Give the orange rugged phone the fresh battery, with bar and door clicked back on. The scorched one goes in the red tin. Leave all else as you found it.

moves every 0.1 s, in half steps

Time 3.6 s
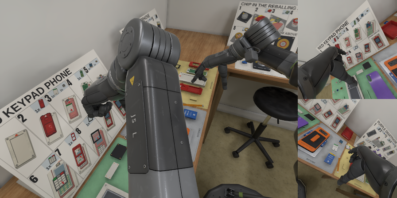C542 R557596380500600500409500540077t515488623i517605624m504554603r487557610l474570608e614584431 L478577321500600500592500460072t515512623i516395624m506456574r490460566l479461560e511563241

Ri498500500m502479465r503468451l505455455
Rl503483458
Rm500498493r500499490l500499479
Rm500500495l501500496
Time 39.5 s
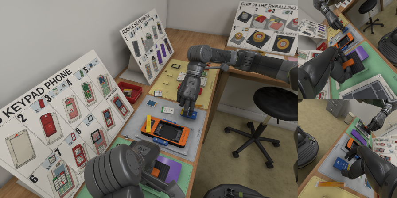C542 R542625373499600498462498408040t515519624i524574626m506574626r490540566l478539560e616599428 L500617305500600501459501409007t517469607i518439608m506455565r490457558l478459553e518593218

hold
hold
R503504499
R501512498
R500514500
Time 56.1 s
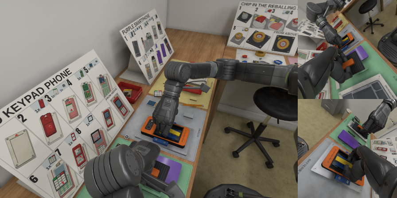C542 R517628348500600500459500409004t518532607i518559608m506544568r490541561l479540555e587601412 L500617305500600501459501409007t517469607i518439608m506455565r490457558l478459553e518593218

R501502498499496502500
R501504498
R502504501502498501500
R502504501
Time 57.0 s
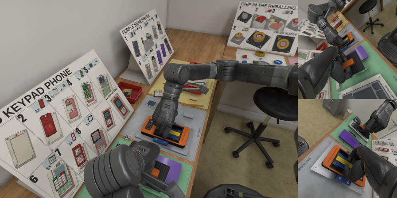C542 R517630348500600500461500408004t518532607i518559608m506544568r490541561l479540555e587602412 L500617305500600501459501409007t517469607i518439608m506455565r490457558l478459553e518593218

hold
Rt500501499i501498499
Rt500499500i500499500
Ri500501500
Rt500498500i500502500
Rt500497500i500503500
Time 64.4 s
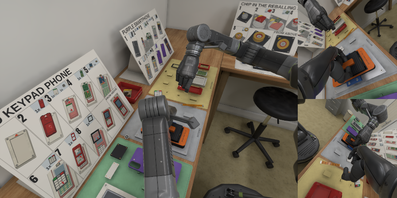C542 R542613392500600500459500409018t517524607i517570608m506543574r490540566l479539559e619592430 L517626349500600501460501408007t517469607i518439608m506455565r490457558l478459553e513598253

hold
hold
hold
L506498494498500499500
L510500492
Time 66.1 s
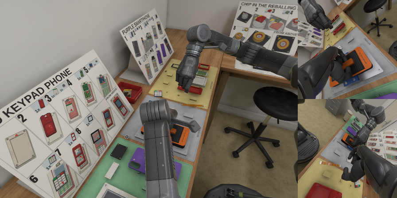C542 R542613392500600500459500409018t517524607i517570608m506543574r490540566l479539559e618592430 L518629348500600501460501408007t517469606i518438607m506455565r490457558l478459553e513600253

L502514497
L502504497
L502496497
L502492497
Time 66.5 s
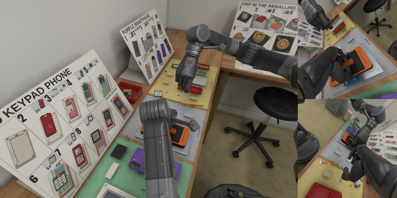C542 R541613392500600500459500409018t517524607i517570608m506543574r490540566l479539559e618592430 L518629348500600500460500408007t518469606i519438607m506455565r490457558l478459553e513599253

L502490497
hold
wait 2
Lt500499499i500503499
Lt500500499i500500499
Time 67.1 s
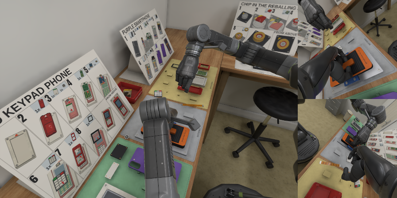C542 R542613392500600500459500409018t517524607i517570608m506543574r490540566l479539559e618592430 L518628348500600499460499408007t518469607i518438608m506455565r490457558l478459553e513599253

Lt500501500i500499500
Lt500502500i500498500
R501498498 Lt500503501i500498500
Lt500503500i500497500
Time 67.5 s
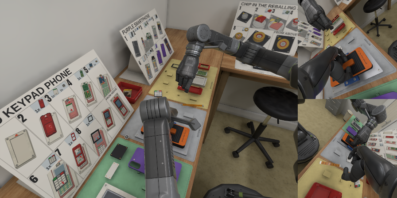C542 R542613392500600500459500409018t517524607i517570608m506543574r490540566l479539559e618592430 L518628348500600500460500408011t518471607i518436608m506455565r490457558l478459553e513599253

Lt499506501i499493500m500501503r500501502l500500502
Lt499505500i499494499m500501505r500502503
Lt499503499m500500506r500501503l501502503
Lm500500505l501502503
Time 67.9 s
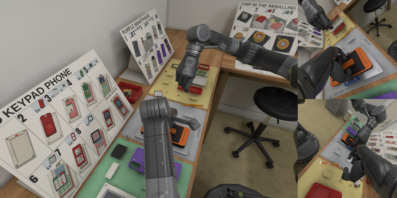C542 R542613392500600500459500409018t517524607i517570608m506543574r490540566l479539559e618592430 L518628348500600499460499408019t517477607i517430608m506456570r490459561l478460555e513599253

L502490497m500500504r500500502l501501504
L502472497r500500502l500500503e496480502
L500450493r500500502l500500502
L497434482r500500502l500500501
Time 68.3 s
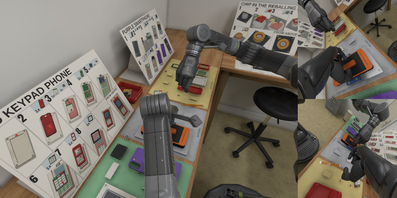C542 R542612392500600500459500409018t517524607i517570608m506543574r490540566l479539559e618592430 L518623348500600499460499408019t517477606i517429607m506456574r490459563l479461559e512595253

L492434455r500500502
L485446425
L481458406r500501501
L481466399501502498500r500501501
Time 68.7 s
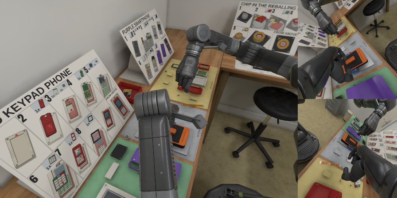C542 R542613392500600500459500409018t517524607i517570608m506543574r490540566l479539559e618592430 L516612335499600500460500408019t517477606i517429607m506456574r490459565l479461559e512591243

L484472405
L487476419e511486434
L489482439
L492486455
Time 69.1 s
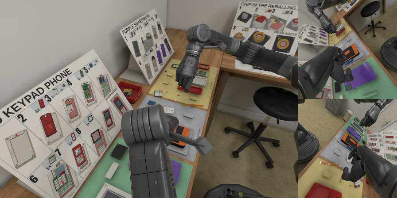C542 R542612392500600500459500409018t517524607i517570608m506543574r490540566l479539559e619592430 L512607319500600500460500408019t517477606i517429607m506456574r490460566l479461559e514589228

L496492472
L498494487
hold
hold
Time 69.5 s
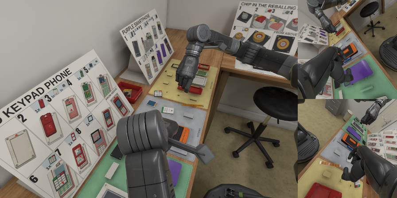C542 R542613392500600500459500409018t517524607i517570608m506543574r490540566l479539559e618592430 L512606315500600500460500408019t517477606i517429607m506456574r490460566l479461559e515589226

hold
hold
hold
hold
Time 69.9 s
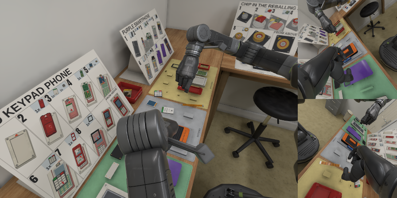C542 R542613392500600500459500409018t517524607i517570608m506543574r490540566l479539559e618592430 L512606315500600500460500408019t517477606i517429607m506456574r490460566l479461559e514589226

hold
hold
hold
hold
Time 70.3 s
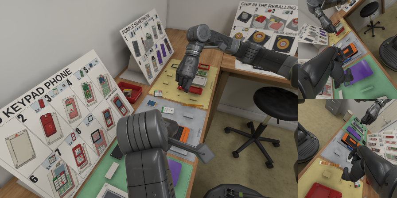C542 R542613392500600500459500409018t517524607i517570608m506543574r490540566l479539559e618592430 L512606315500600500460500408019t517477606i517429607m506456574r490460566l479461559e515589226

done
